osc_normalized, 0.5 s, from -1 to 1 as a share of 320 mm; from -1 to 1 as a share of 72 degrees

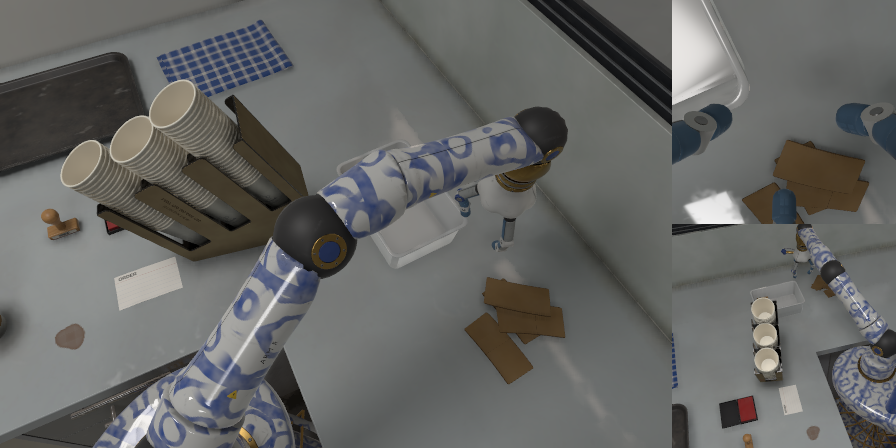R 606 -307 131, 10 -2 -99, -9 -100 1, 76, tips 0 -46 146, 40 23 147, -40 23 147. Base. Camera 114 -208 831, 48 20 -86, 35 -94 -3

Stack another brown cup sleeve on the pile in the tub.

[-0.072, -0.232, -0.046, 0.031, -0.026, -0.619, -0.07, 0.000, 0.000, 0.000, 0.000, 0.000, 0.000, 0.000, 0.000, 0.000, 0.000, 0.000, 0.000]
